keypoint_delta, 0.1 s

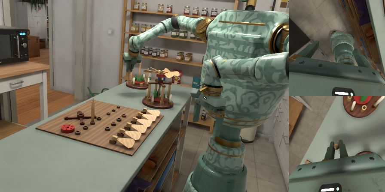R -69 329 1567, -16 91 37, 92 0 39, 15. L 256 344 796, 1 100 0, -40 0 92, 110. Base. Camera 504, 3 30 95, 100 -10 0

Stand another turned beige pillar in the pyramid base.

R519504550514499512509499501 L500500500 B500500500
